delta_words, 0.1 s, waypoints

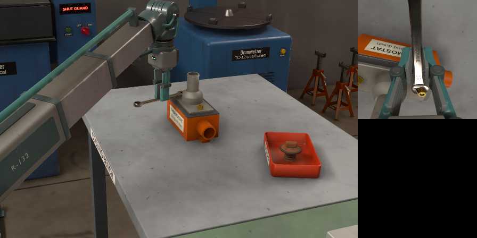R -39 533 1390, 0 100 0, -60 0 80, 13. Base. Camera 635, 1 40 92, 100 -2 0

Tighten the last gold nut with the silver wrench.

R away 2 tipaway 0 close 13 B500500500
